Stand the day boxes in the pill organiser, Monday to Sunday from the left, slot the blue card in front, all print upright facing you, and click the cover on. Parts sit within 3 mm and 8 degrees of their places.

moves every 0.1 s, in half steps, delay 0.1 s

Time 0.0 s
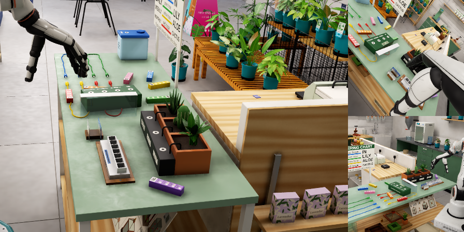C525 R417630599501600500582500557136t521485675i530648677m506649678r482650673l460647646e303547622

hold
Ri499500500m500498500
Ri497500500m500473498r500485502l500497502
Ri494500500m501437479r501441491l502469509
Ri493500499m502422446r502416458l509424494
Rm503444439r503429424l511413454
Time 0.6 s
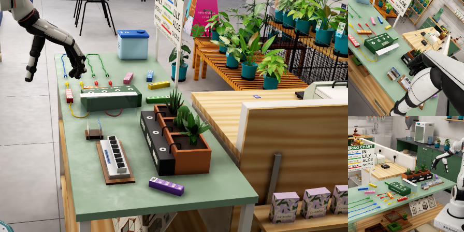C525 R417630599501600500582500557119t521485675i525648677m506601667r483609671l461627654e303547622

Rm502477456r501467433l506445432
Rm501495483r501494465l502484452
Rm500498491r501500492l499503479
Rm500500494r501500498l501502495
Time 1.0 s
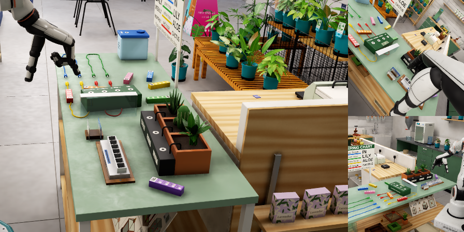C525 R417630599501600500582500557097t521484675i522643678m509562612r485557596l469554590e302547622

Rm500500495l501501496 B504502500
Rl501500498 B515506500
R502500504l500500498 B528512500
B540517500
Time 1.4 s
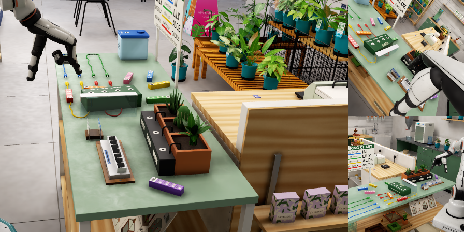C525 R419630602501600500582499557097t521484675i522643678m509562606r486557594l470555586e304547625

R501500506 B549520500
B553522500
Rl501500500 B551522501
B546519501
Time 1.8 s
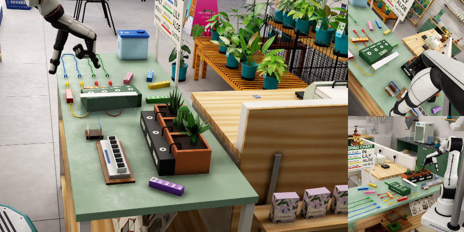C525 R432630622501600500582500557097t521484675i522643678m509562606r486557594l469556585e316547643

B538515500
B526511500
B513506500
hold
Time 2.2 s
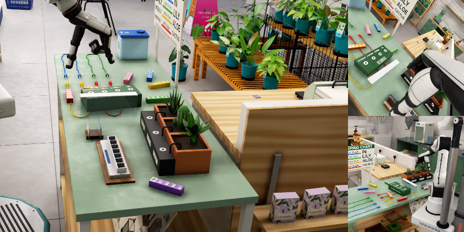C525 R441631636500600499582500557097t521484675i522643678m509562606r486557594l470556585e326547658

hold
hold
hold
hold
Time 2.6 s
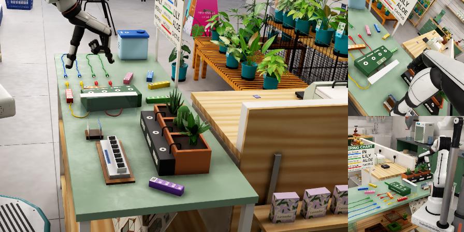C525 R441630635501600500582500557097t521484675i522643678m509562606r486557594l470556585e326547659

hold
R516492520500514502500t500501501i499500500
R534486538502528502500t500507501i499495500
R546496554502534502500t500511501i500490500
R549512558502536502500t500514501i500489500
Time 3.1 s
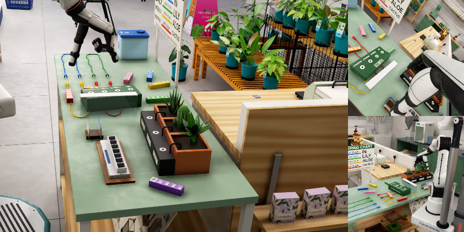C525 R444629640499600501588501548095t521486676i521641678m509562606r486557594l470556585e325547660

R549520558502536502500i500490500
R548522556502536502500i500489500
R546522554500536500500t500503498i500489500
R544522554500534500500t500509500i500490500
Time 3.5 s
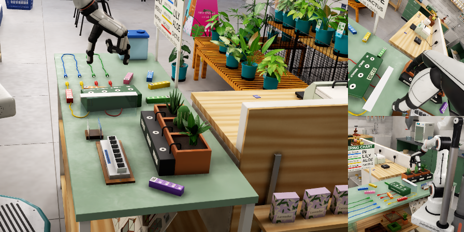C525 R455633652495600503597504523073t522500677i521627678m509562606r486557594l470556585e328547659

R542524549502532500500t500512500i500489500
R541524547502530500500t500512500i500489500
R541526547500530500500t500510500i500489500
R542526551500532500500t500510500i500488500
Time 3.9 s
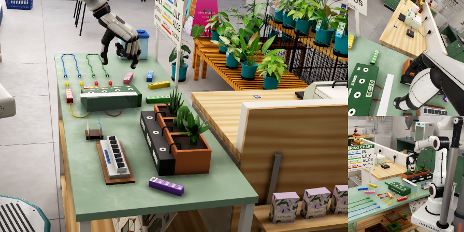C525 R464639663493600506600507498054t522512677i521612678m509562606r486557594l470556585e335547660

R544528554502534500500t500510500i500487500
R546528554502536500500t500510500i500488500
R548530554502538502500t500510500i500493500
R550532556500538502500t500511500
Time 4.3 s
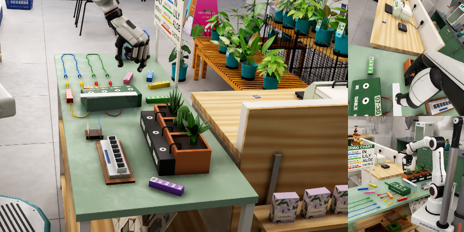C525 R474645674493599509596509473035t522524677i522598679m509561605r486557594l470556585e346549663

R548532556500536502500t500511500
R546534556502536502500t500502500i500495499r500501499
R546534554502538502500t500507498i501489497m500500497r500501497l500500497
R546536554502538502500t499503500i499500500m500501500r500501500l500499500
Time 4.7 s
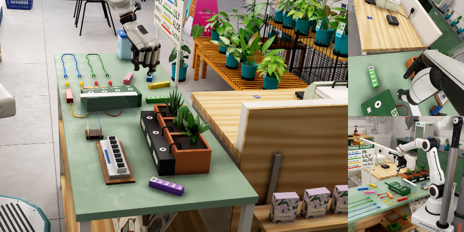C525 R485652687493599512584512447021t522535677i522595678m509561605r486557594l470556585e361556669

R546540554502536502500t500506499i500498499m500501500r500500499l500500499
R544542550502536504500t500508499i500495499m500500497r500501497l501501497
R542544549502538504500t500499500i500502500m500500501r500500501l501500501
R541546547502536502500t500498501i499505501
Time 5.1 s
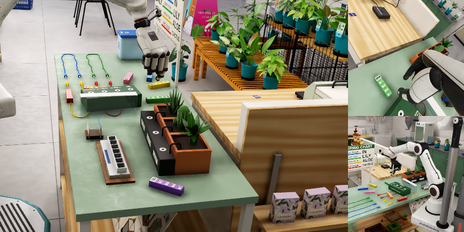C525 R495661699494599515564515425013t522541676i522589677m509562604r486557592l470556583e378568679

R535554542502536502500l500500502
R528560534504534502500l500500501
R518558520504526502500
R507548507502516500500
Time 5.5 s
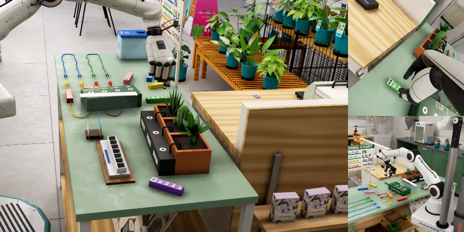C525 R503673708496598518540518410017t521539677i522593678m509562605r486557594l470556584e392586687

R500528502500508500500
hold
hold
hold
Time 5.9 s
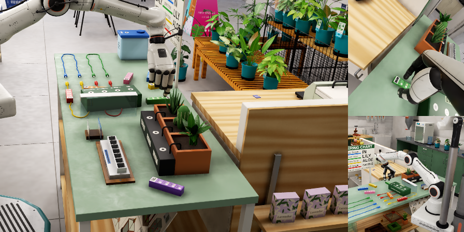C525 R504680709497598518533519407018t521539677i522593678m509562606r486557594l470555585e396592689

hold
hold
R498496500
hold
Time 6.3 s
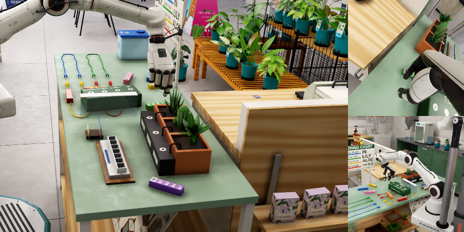C525 R504680709497598519533519407018t521539677i522593678m509562606r486557594l470555585e396592689

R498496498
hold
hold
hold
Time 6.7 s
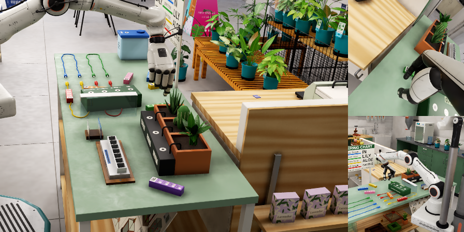C525 R504680709497598519533519407018t521539677i522593678m509562606r486557594l470555585e396592689

R501494478494494501500t500496500i500504500
R503490456484490502500
R505492442479486504500t500497500
R503500438477486503500
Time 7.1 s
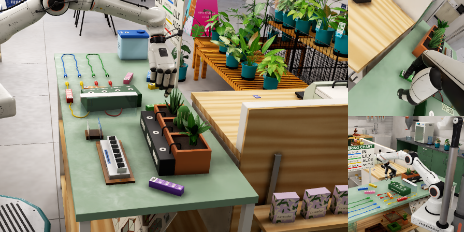C525 R505679703495599511538512408022t521536677i522596678m509562606r486557594l470555585e396592688

R504506446479488504500
R503508462484490502500
R500506480490494501500
hold
